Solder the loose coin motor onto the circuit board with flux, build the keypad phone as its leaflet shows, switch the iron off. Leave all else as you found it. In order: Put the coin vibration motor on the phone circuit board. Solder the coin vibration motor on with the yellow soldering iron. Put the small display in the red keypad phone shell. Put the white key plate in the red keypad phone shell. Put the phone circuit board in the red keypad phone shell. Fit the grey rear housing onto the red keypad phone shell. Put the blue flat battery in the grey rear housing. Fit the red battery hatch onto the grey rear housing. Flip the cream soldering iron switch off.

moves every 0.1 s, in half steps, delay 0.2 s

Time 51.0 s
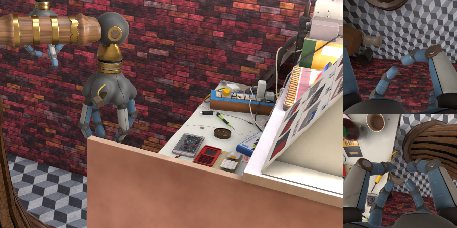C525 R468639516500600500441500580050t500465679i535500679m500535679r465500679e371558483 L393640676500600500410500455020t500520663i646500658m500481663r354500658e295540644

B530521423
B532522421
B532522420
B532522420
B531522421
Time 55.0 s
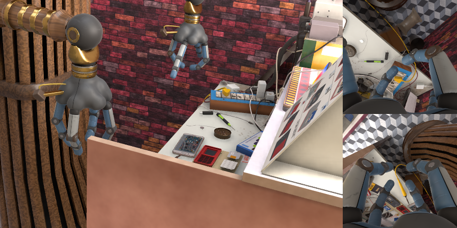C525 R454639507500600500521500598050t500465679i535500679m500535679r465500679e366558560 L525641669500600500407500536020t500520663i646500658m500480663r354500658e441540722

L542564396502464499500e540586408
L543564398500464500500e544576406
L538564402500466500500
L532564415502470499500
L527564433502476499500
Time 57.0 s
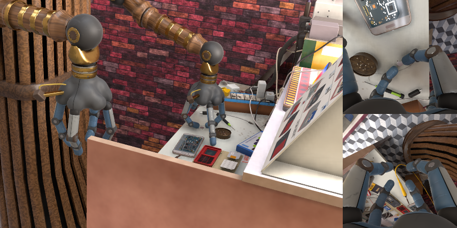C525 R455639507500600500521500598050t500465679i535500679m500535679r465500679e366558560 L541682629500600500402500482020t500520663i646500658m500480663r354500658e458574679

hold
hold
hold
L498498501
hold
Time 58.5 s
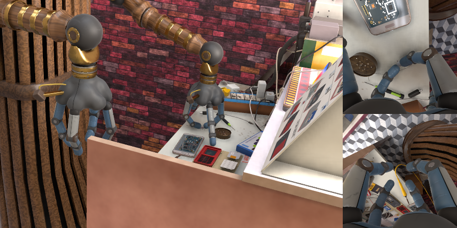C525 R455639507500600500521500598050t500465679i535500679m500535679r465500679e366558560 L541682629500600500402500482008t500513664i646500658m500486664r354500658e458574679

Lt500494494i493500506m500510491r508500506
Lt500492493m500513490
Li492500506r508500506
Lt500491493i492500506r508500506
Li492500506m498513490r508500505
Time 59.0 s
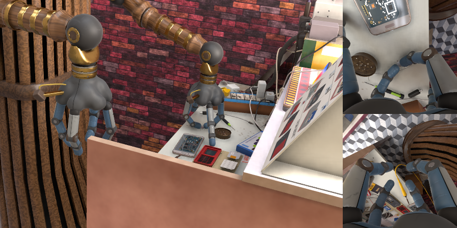C525 R455639507500600500521500598050t500465679i535500679m500535679r465500679e366558560 L541682629500600500402500482008t500513663i640500663m501486663r362500663e458574679

L498494501i492500505r508500505
L498486501i492500505r508500505
L499470498i492500505m497513490r508500505
L499452492500502500500i492500505r508500504
L493450473500512500500i491500505r508500504
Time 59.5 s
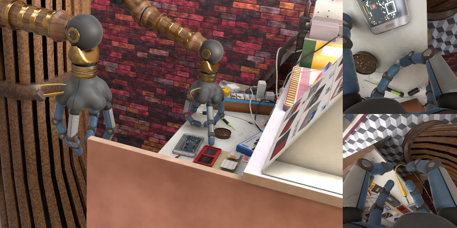C525 R455639507500600500521500598050t500465679i535500679m500535679r465500679e366558560 L541680629500600500402500482007t500513663i629500670m502486663r372500670e458574679

L483462442500526500500i494500503r507500504
L476476415500536500500e527504498
L472490401500542500500i497500501r504500502e538510487
L476508410500538500500i496500501e533512476
L483524438500526500500
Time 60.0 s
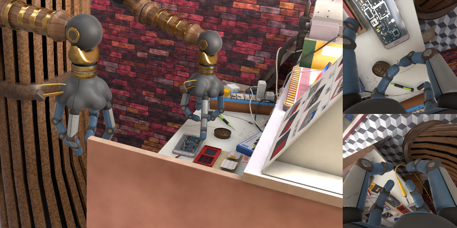C525 R454639507500600500521500598050t500465679i535500679m500535679r465500679e366558560 L537669615500600500400500503008t500513663i620500676m501486663r382500676e459573680

L490526465501516502500
L497514486
L497502499
hold
hold
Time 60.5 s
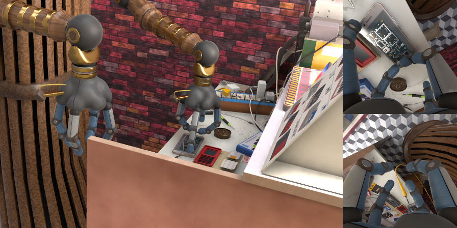C525 R455639507500600500521500598050t500465679i535500679m500535679r465500679e366558560 L534674603500600501402499521008t500513663i616500677m501486663r384500677e465576675

Lt500492494i505500497m497513490r496500498
Li507500497r494500497
Li507500496r494500497
Li506500496m499513490r495500497
Lt500491493i505500497r495500497
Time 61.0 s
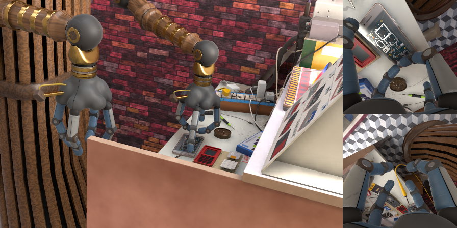C525 R455639507500600500521500598050t500465679i535500679m500535679r465500679e366558560 L534674603500600501402500521008t500513664i621500674m499486663r380500675e465576675

Li506500496r495500497
Li507500496m501513490r495500497
Li506500496r495500497
hold
hold
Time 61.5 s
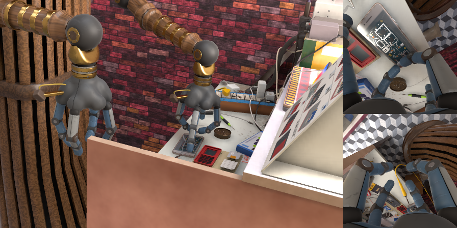C525 R455639507500600500521500598050t500465679i535500679m500535679r465500679e366558560 L534674603500600501402500521008t500513664i629500669m499486663r373500671e465576675

L502516499
L502530499
L502528499
L502518499
hold
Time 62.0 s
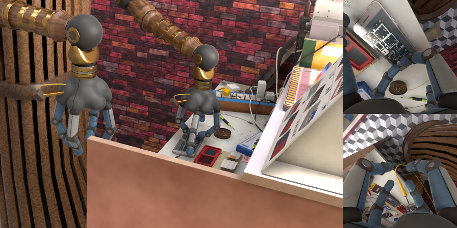C525 R455639507500600500521500598050t500465679i535500679m500535679r465500679e366558560 L534678603500600501402499521007t500513664i632500667m501486663r371500669e466576674

hold
hold
Lt500496497i502500498m499507495r498500499
Lt500501500i500499500m500501500r500499500
Li500500501m500499500r501500500
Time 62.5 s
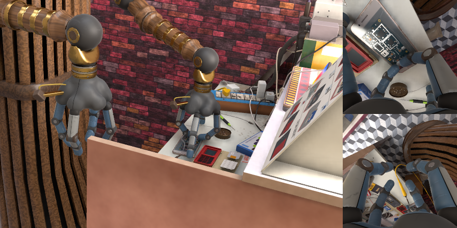C525 R455639507500600500521500598050t500465679i535500679m500535679r465500679e366558560 L534680603500600501402500521007t500513663i632500667m501486663r371500669e466576673

Lt500502500i499500501m500498500
Lt500503500m500497500
Lt500506500i504500497m499494500r494500497
Li509500494m499496500r489500493
Li510500494r491500494
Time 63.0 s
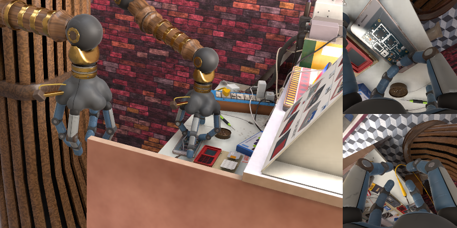C525 R455639507500600500521500598050t500465679i535500679m500535679r465500679e366558560 L534680603500600501402500521012t500516663i632500667m501484663r371500669e466576673

Li508500494r492500494
Li505500496r494500496
R516506513500496500500 L500498500
R546516538500488500500 L500492500r496500497
R565524553500482500500 L500476500i501500499
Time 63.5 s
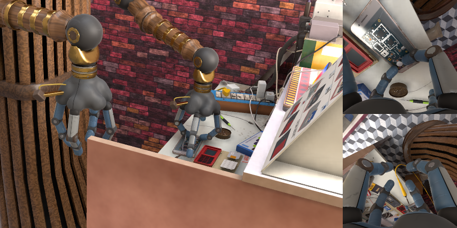C525 R455639507500600500521500598050t500465679i535500679m500535679r465500679e366558560 L534680603500600501402500521020t500520663i644500659m501481663r357500660e466576673

R571526557500480500500 L498456501r498500498
R571526557500480500500e538530476 L499438503
R570524556500480500500e543530478 L500422506i501500500e495492526
R568524556501480497500e546530475 L502418527500502500500
R569524558501480497500e548528476 L506424556500506500500
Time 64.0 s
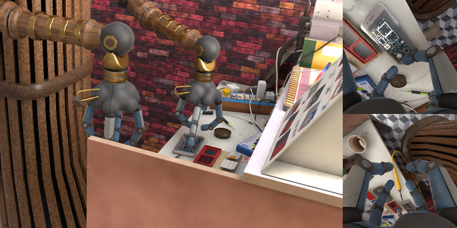C525 R473646522499600500504500600050t500465679i535500679m500535679r465500679e374565553 L535668603500600500402500521020t500520664i645500657m501481663r355500658e464576675

R569526558502480499500 L509444585500508500500
R568526556502480499500 L512468608501508502500
R561530549501482497500 L514484619501508502500
R546538539501486497500 L513488622500510500500e476462564
R530544525502492499500 L513490622500510500500e479460565
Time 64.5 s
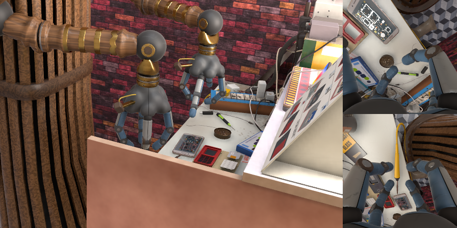C525 R493653537499600500485500599050t500465679i535500679m500535679r465500679e388573546 L537653624500600500404500527020t500520663i646500657m501481663r354500657e459570689

R513544512502496499500 L513490622500508500500e480460558
R502544504 L512490620502508499500e481460555
R497544499 L512490618502510499500e484458552
R497532497 L509492591500508500500e490468539
R497514497 L505494543
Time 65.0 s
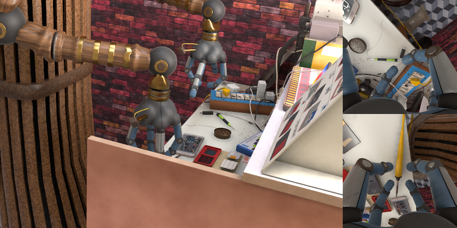C525 R499666542499600500479500598050t500465679i535500679m500535679r465500679e397576543 L542651658500600500407500536020t500520663i646500657m500481663r354500657e453559705

hold
R499498498
hold
hold
hold
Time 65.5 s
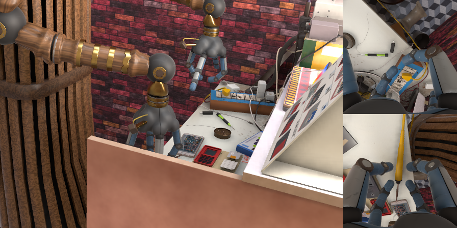C525 R499669542500600500479500598050t500465679i535500679m500535679r465500679e397576543 L543650667500600500408500538020t500520663i646500658m500481663r354500657e452555710

hold
R497498499 L497500497
hold
R497500499
hold
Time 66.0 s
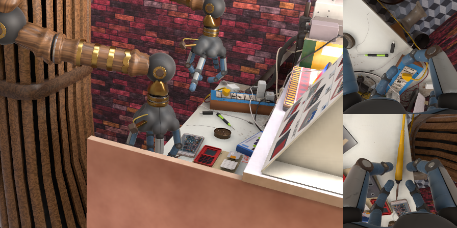C525 R499668542500600500479500598050t500465679i535500679m500535679r465500679e397576543 L543650666500600500408500538020t500520663i646500658m500481663r354500657e452555710

R497504499
R498522496
R498542494
R498542496
R498530496499498498500
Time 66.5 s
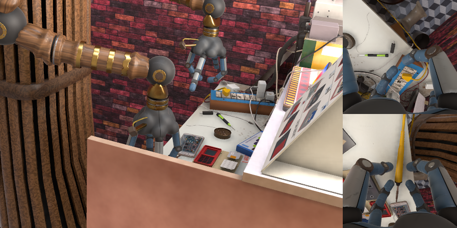C525 R499672542500600500479500598050t500465679i535500679m500535679r465500679e397577543 L543650666500600500408500538020t500520663i646500658m500481663r354500657e452555710

R497514499
hold
hold
hold
Rt500503500i497500500m500497500r503500500
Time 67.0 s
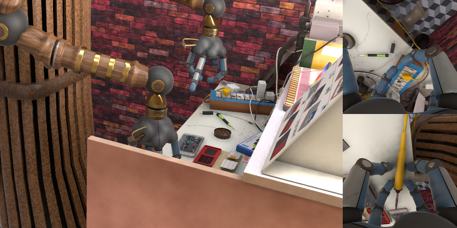C525 R498678542500600500478500598050t500465679i535500679m500535679r465500679e399577542 L543650666500600500408500538020t500520663i646500658m500481663r354500657e452555710

Rt500505500i495500500m500495500r505500500
Rt500505500i495500500m500495500r505500500
Rt500505500i495500500m500495500r505500500
Rt500505500i495500500m500495500r505500500
Rt500505500i495500500m500495500r505500500
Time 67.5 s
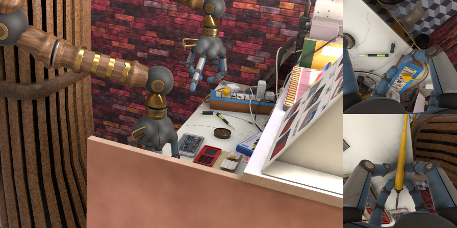C525 R498678542500600500478500598041t500470679i530500679m500530679r470500679e399577542 L543650666500600500408500538020t500520663i646500658m500481663r354500657e452555710

Rt500505500i494500500m500495500r503500500
R499500498t500505500i500500499m500494500r500500499
Rt500505500i501500499m500494500
Rt500505500m500500499
Rt500504497i489499496m499491495r510501496
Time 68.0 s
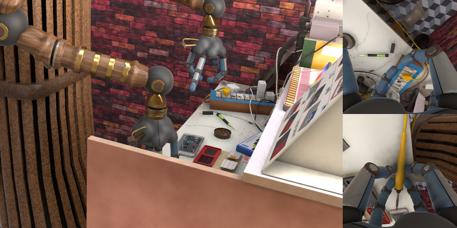C525 R498678542500600500478500598027t500478679i526501679m500524680r472499679e399577542 L543650666500600500408500538020t500520663i646500658m500481663r354500657e452555710

Rt500509494i481499492m499483490r518501492
Rt500513491i475499487m499476486r524501488
Ri480497489m498479488r520503490
Rt500513493i485493492m494483491r515507493
Ri487490493m492485492r512510494
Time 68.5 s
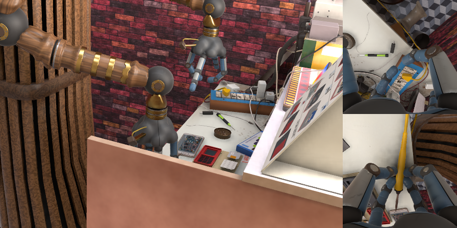C525 R498678541500600500478500598018t500481677i518506676m505518676r480495676e399577542 L543650666500600500408500538020t500520663i646500658m500481663r354500657e452555710

Ri487489493
Rt500513493i487488493m491484492r512511494
R497498499i487486493r512512494
R497490499
R499478498t501513492i486485492m489484491r512513493
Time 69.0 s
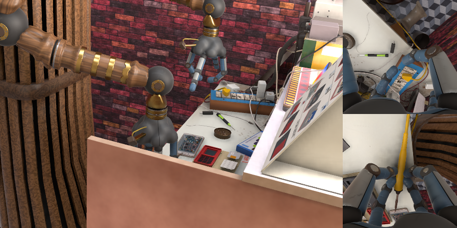C525 R498678541500600500478500598017t500481677i518506676m505518676r481495676e399577542 L543650666500600500408500538020t500520663i646500658m500481663r354500657e452555710

R499462498
R501450502t501513492i486484492m488485491r512514493
R511442511497498503500
R525440524493496505500t501513492m487485491r512516493
R546454544490492506500
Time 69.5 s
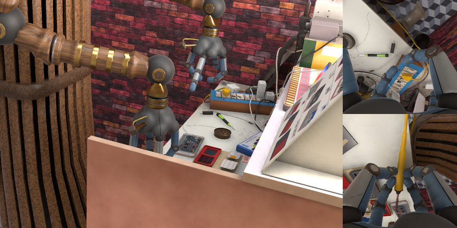C525 R499668542500600500478500598017t500481677i519505676m505518677r481495676e397576542 L543650666500600500408500538020t500520663i646500658m500481663r354500657e452555710

R565472560486488508500
R573480567483488511500t501513492m486484490
R573482567483488511500t501513492m485484490
R570482566485488511500t501514492
R568480565486488508500t501514492m485484490
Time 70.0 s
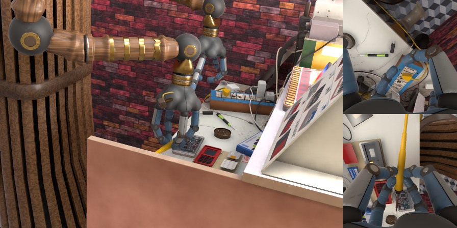C525 R514659556494599486469511595017t500481677i519505676m505518677r481495676e415580537 L543650666500600500408500538020t500520663i646500658m500481663r354500657e452555710

R567480563486488508500t501514492m484484490
R565482564487488510500t501514492
R568482565487488510500t502514491
R568482565489488509500t502514491
R564486562489488509500t502514491
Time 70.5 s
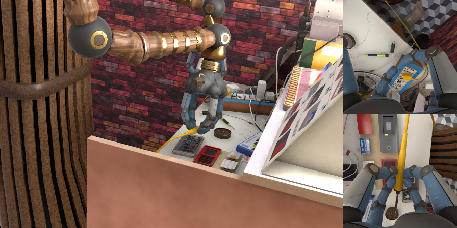C525 R533654573487594470457522588017t500481677i518505676m504518677r481495676e453578535 L543650666500600500408500538020t500520663i646500658m500481663r354500657e452555710

R558494558490490506500t502514491
R538512541493494505500t502514492
R514534518t502514492
R499532503t502514492
R497512497t502514491 L497496497
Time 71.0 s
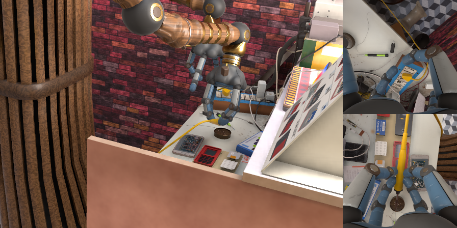C525 R548654587484589458449529581017t500481677i518505676m504518677r481495676e484564548 L543650666500600500408500538020t500520663i646500658m500481663r354500657e452555710

Rt502514491
Rt502515491
R497498499502498499500t502515491
Rt502515491
Rt502515491
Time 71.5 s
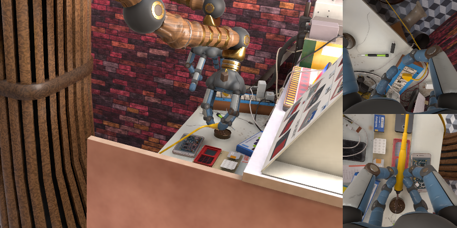C525 R548657587484590459449528581017t500481677i518505676m504518677r481495676e485564549 L543650666500600500408500538020t500520663i646500658m500481663r354500657e452555710

Rt502515491
Rt502515491
Rt502515491
Rt502515491
Rt502515491
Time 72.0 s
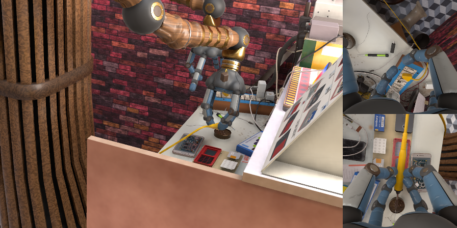C525 R548657587484590459448528581017t500481677i518505676m504518677r481495676e485564549 L543650666500600500408500538020t500520663i646500658m500481663r354500657e452555710

Rt502515491
R497502499t502515491
R495516498t502515491
R492528497t502515491
R493528499t502514491
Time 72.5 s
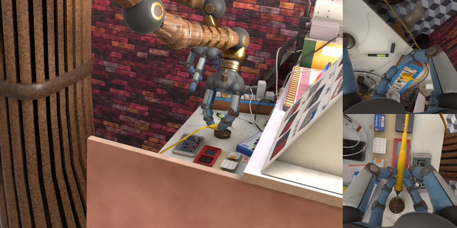C525 R548658587484590459448528581017t500481677i518505676m504518677r481495676e485564549 L543650666500600500408500538020t500520663i646500658m500481663r354500657e452555710

R496520500t502514491
Rt502515491
Rt502515491
Rt502515491
Rt502515491
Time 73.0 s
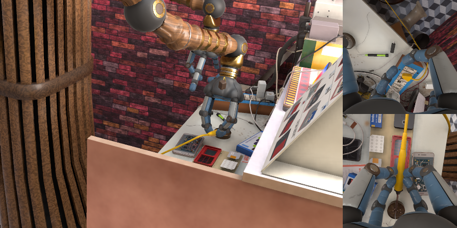C525 R547664587484590459448528581017t500481677i518505676m504518677r481495676e485563551 L543650666500600500408500538020t500520663i646500658m500481663r354500657e452555710

Rt502515491
Rt502515491
R497490499t502515491
R497478497t502515491
R494462496t502515491
